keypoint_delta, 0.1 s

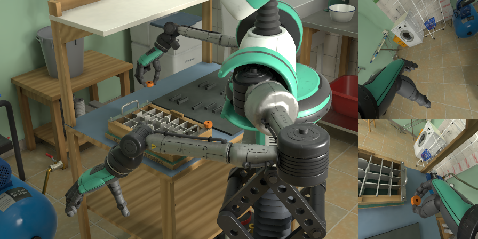R -141 884 1991, 0 100 0, -96 0 -28, 22, tips 15 27 124, 24 65 125, 7 65 125, -10 43 56, -22 42 51. L -201 764 1031, 0 100 0, 98 0 -22, 96, tips 15 12 123, 21 -106 124, 4 -106 125, -13 -107 122, -28 -104 102. Base. Camera 1833, -1 47 88, 100 3 0

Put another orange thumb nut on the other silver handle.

R492500495484501500516501500t501510498i499494499m500496498r500500500l500500500 L500500500 B500500500
